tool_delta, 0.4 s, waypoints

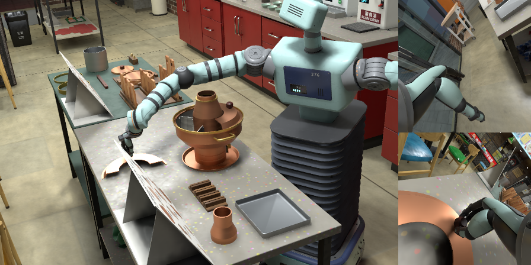R -345 898 1707, 0 100 0, -56 0 83, 18, tips 12 24 104, 19 56 105, 3 54 105. L 647 832 1232, 0 100 0, 60 0 80, 81, tips 12 10 103, 18 -89 104, 4 -89 105. Base. Camera 1687, -3 44 90, 100 7 0

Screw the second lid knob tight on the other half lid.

R500500501500500508504t499497500i500503500m500503500 L500500500499501499500t501500500i500500500m499500500 B500500500
